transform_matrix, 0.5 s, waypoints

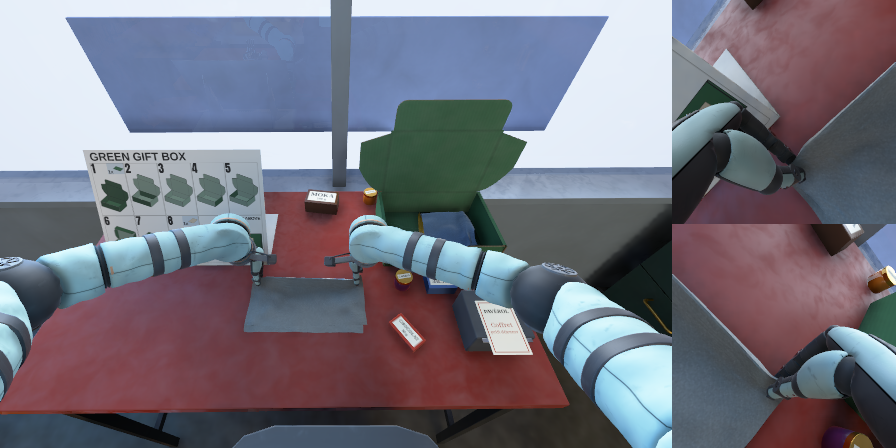R 490 -50 833, -34 0 -94, 94 0 -34, 0, tips 12 37 105, 13 49 106, 5 38 53. L 494 189 835, -33 -1 -94, -94 -1 33, 0, tips 12 -29 105, 14 -41 105, 5 -38 53. Base. Head 0 45. Camera 96 1 1469, 68 0 -74, 0 -100 0
right matrix: -0.004 0.942 -0.336 0.490 1.000 0.005 0.001 -0.050 0.002 -0.336 -0.942 0.833; gripper: 0.000; thumb: 0.012 0.037 0.105; index: 0.013 0.049 0.106; middle: 0.005 0.038 0.053
left matrix: 0.010 -0.944 -0.331 0.494 -1.000 -0.006 -0.012 0.189 0.009 0.331 -0.944 0.835; gripper: 0.000; thumb: 0.012 -0.029 0.105; index: 0.014 -0.041 0.105; middle: 0.005 -0.038 0.053
base: 0.000 0.000 0.000
head: -0.001 0.786

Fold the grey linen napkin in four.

right matrix: -0.005 0.928 -0.373 0.505 1.000 0.005 -0.001 -0.050 0.001 -0.373 -0.928 0.819; thumb: 0.013 0.049 0.101; index: 0.015 0.036 0.101
left matrix: 0.010 -0.929 -0.369 0.510 -1.000 -0.005 -0.013 0.189 0.010 0.369 -0.929 0.821; thumb: 0.014 -0.042 0.101; index: 0.017 -0.030 0.100
head: -0.001 0.785
